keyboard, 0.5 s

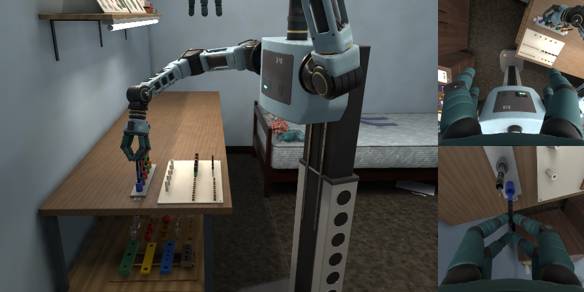R -296 473 1158, -7 93 -37, 97 -3 -26, 3, tips 19 -10 131, 19 10 130, -19 7 131, -19 -5 131. L -38 -6 1007, 0 100 0, -32 0 95, 112, tips 19 66 131, 19 -66 131, -19 -66 131, -19 66 131. Base. Camera 614, 0 35 94, 100 0 0

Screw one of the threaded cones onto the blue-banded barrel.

R> a5 w10 k1 e50 x3
